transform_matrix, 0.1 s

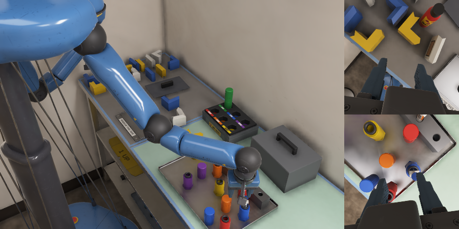R 76 -759 149, 24 11 -97, 44 -90 1, 50. L 483 94 182, 34 0 -94, 0 -100 0, 50. Base. Camera -708 -937 1104, 69 38 -62, 46 -89 -3
right matrix: 0.866 0.441 0.237 0.076 0.428 -0.898 0.107 -0.759 0.260 0.009 -0.966 0.149; gripper: 0.050
left matrix: 0.940 0.000 0.342 0.483 -0.001 -1.000 0.003 0.094 0.342 -0.003 -0.940 0.182; gripper: 0.050
base: 0.000 0.000 0.000

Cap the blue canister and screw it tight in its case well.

right matrix: 0.784 0.612 0.106 0.048 0.607 -0.791 0.074 -0.716 0.129 0.006 -0.992 0.132
left matrix: 0.940 0.000 0.342 0.483 -0.001 -1.000 0.002 0.094 0.342 -0.003 -0.940 0.182
